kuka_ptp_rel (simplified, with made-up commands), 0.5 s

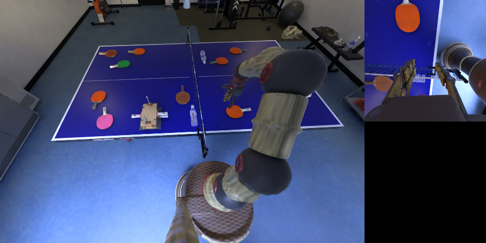R joints 17 12 30 88 -2 49 67, 583 -182 335, 1 -3 -100, -99 -12 0, 56. Torso joints 324. Base. Head -3 60. Camera 43 179 1039, 49 -2 -87, -5 -100 0

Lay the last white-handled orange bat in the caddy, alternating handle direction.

PTP_REL {A1 0.28, A2 0.22, A3 -0.05, A4 -0.20, A5 0.16, A6 0.07, A7 -0.38}
SET_base({forward -1.0, left -32.7, turn_left -0.02})
